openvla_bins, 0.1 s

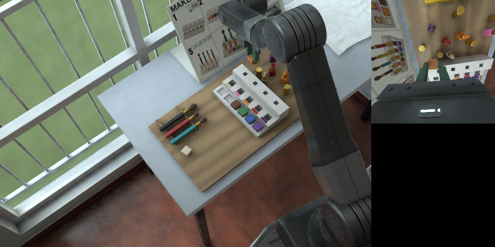R 223 -229 1397, 15 52 84, 57 65 -50, 25. Base. Camera 1251, -10 -47 -88

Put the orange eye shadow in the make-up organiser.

116 144 123 125 130 126 0 128 128 128
